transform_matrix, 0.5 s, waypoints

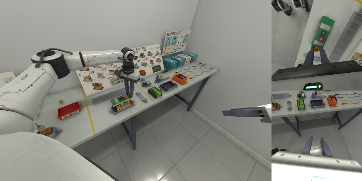R 557 -226 183, 45 36 -82, 63 -77 0, 36. L 540 287 102, 0 0 -100, 2 100 0, 23. Base. Head 27 40. Camera 146 39 515, 68 35 -64, 46 -89 0
right matrix: 0.633 0.633 0.445 0.557 0.520 -0.774 0.361 -0.226 0.573 0.003 -0.819 0.183; gripper: 0.036
left matrix: -1.000 0.025 0.002 0.540 0.025 1.000 0.004 0.287 -0.002 0.004 -1.000 0.102; gripper: 0.023
base: 0.000 0.000 0.000
head: 0.473 0.696

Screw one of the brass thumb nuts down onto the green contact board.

right matrix: 0.633 0.633 0.446 0.557 0.520 -0.774 0.361 -0.226 0.573 0.004 -0.819 0.183
left matrix: -0.916 0.401 0.003 0.540 0.401 0.916 0.003 0.287 -0.002 0.004 -1.000 0.102; gripper: 0.038
head: 0.471 0.697
